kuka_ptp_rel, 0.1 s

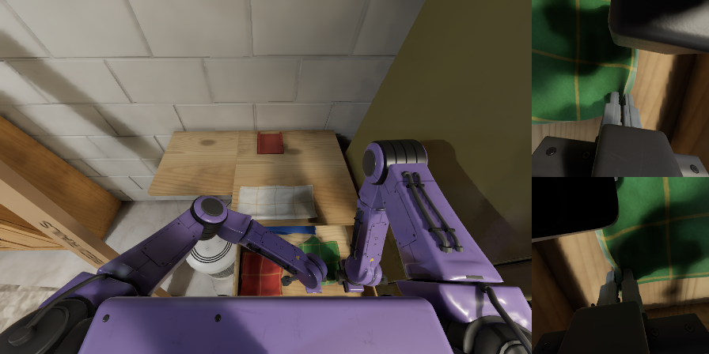R joints 98 2 -6 130 -15 35 -97, 197 -293 745, -4 -5 -100, 100 0 -4, 10. L joints 62 -13 58 87 -107 -62 44, 196 -181 748, -3 -24 -97, -100 1 3, 7. Torso joints 824. Base. Head 0 54. Camera 123 0 1530, 58 0 -81, 0 -100 0

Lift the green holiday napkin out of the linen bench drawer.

R: PTP_REL {A1 1.84, A2 -0.07, A3 -0.18, A4 1.48, A5 -0.14, A6 -0.40, A7 0.18}
R: GRIP(5.2)
L: PTP_REL {A1 1.12, A2 0.35, A3 0.65, A4 1.20, A5 0.85, A6 -0.65, A7 0.85}
L: GRIP(1.8)
